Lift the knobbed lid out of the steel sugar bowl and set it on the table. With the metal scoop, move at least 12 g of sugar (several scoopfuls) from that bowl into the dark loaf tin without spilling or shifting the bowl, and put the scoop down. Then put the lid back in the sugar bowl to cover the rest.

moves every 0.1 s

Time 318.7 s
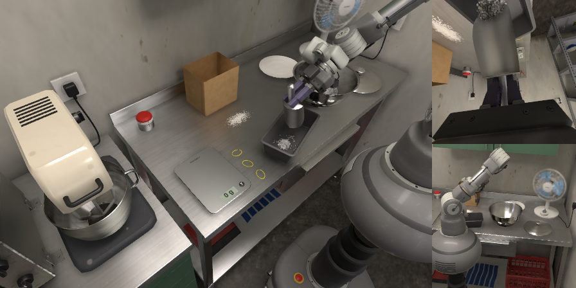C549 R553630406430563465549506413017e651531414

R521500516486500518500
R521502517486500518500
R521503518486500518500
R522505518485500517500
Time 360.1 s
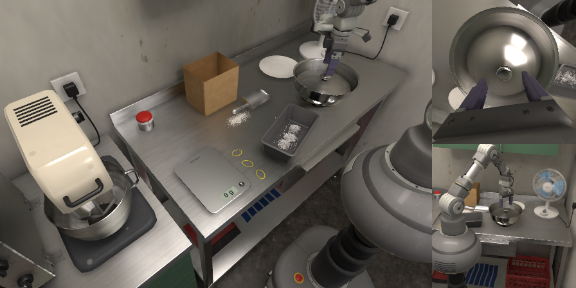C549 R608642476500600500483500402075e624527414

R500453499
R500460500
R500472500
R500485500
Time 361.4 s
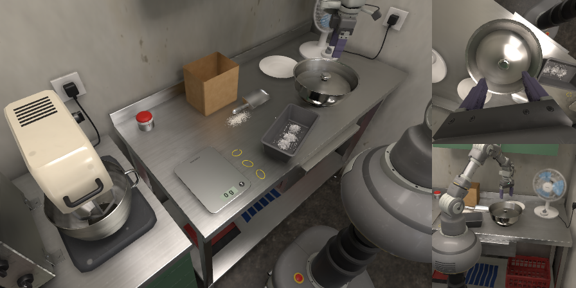C549 R608625475500600500483500402075e625520407

hold
hold
hold
hold
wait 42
done
